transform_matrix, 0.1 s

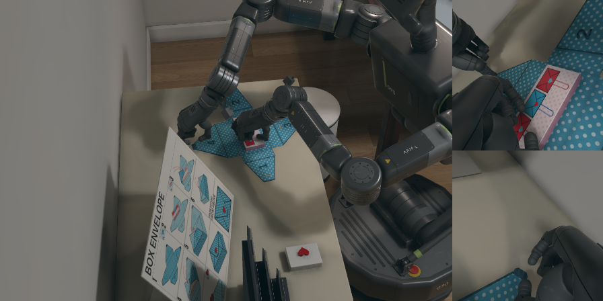R 653 -231 15, -3 1 -100, 98 -18 -4, 11, tips 17 29 106, 17 66 108, 6 44 74, -10 40 66, -22 39 60. L 500 -173 10, 2 -2 -100, -76 65 -3, 17, tips 17 -25 106, 17 -70 107, 6 -43 75, -10 -40 66, -21 -39 60. Camera 1109 971 1352, -29 -62 -73, -89 45 -3
right matrix: 0.183 0.983 -0.034 0.653 0.983 -0.183 0.009 -0.231 0.003 -0.035 -0.999 0.015; gripper: 0.011; thumb: 0.017 0.029 0.106; index: 0.017 0.066 0.108; middle: 0.006 0.044 0.074; ring: -0.010 0.040 0.066; little: -0.022 0.039 0.060
left matrix: -0.653 -0.757 0.020 0.500 -0.757 0.653 -0.020 -0.173 0.002 -0.028 -1.000 0.010; gripper: 0.017; thumb: 0.017 -0.025 0.106; index: 0.017 -0.070 0.107; middle: 0.006 -0.043 0.075; ring: -0.010 -0.040 0.066; little: -0.021 -0.039 0.060

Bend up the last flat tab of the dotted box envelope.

right matrix: 0.183 0.982 -0.053 0.652 0.983 -0.182 0.012 -0.231 0.002 -0.054 -0.999 -0.002; middle: 0.006 0.044 0.073
left matrix: -0.653 -0.757 0.018 0.499 -0.757 0.653 -0.014 -0.171 -0.001 -0.023 -1.000 0.003; gripper: 0.014; thumb: 0.018 -0.028 0.106; index: 0.018 -0.065 0.106; middle: 0.006 -0.043 0.072; ring: -0.010 -0.040 0.063; little: -0.021 -0.039 0.057
